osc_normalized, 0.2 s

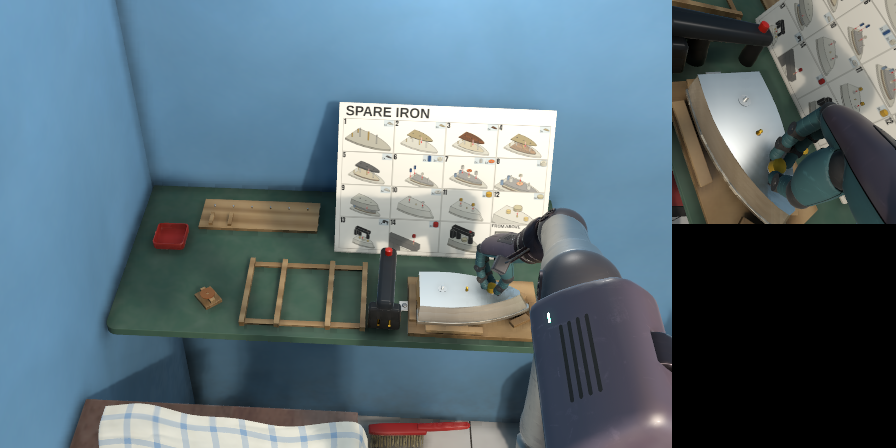R 389 -272 921, -2 -1 -100, 99 -11 -2, 9, tips 15 33 124, 23 57 126, 5 57 125, -10 42 56, -22 41 51. Base. Camera -202 623 2014, 56 -49 -67, -66 -75 0

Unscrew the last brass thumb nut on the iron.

[0.006, -0.005, -0.005, -0.005, 0.003, 0.635, 1.00, 0.000, 0.000, 0.000, 0.000, 0.000, 0.000, 0.000, 0.000, 0.000, 0.000, 0.000, 0.000, 0.000, 0.000, 0.000, 0.000, 0.000, 0.000]
